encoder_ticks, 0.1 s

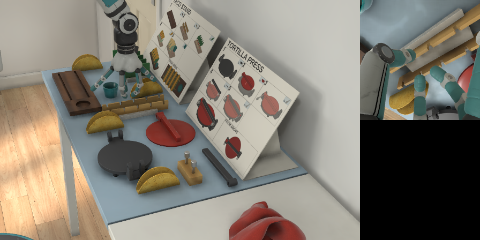R joints 19 46 102 -3 33 94, 561 -175 77, -2 -2 -100, -34 -94 3, 31, tips 0 -23 147, 112 -36 130, 14 19 147, -14 19 147, -112 -36 130. Torso joints 827. Base. Camera -405 -1448 921, 59 62 -51, 73 -68 3
2261,2573,3204,2018,2419,3114,31,0,-23,147,112,-36,130,14,19,147,-14,19,147,-112,-36,130,827,0,0,2048

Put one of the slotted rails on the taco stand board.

2260,2572,3205,2018,2418,3113,31,0,-23,147,113,-37,129,14,19,147,-14,19,147,-113,-37,129,827,0,0,2048
